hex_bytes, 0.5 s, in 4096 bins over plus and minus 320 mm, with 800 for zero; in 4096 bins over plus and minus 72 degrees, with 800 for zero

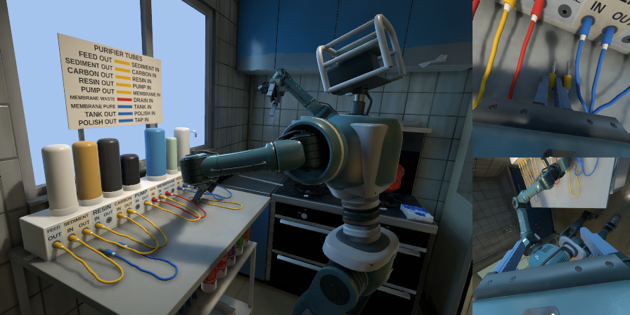R 159 -7 1117, -28 69 -67, 23 72 65, 110. L -163 415 978, -47 87 16, 32 0 95, 12. Base. Camera 431, 1 22 98, 100 -4 0

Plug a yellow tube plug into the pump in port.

8008008008008008000008907DB7207FC803800FEF800800800
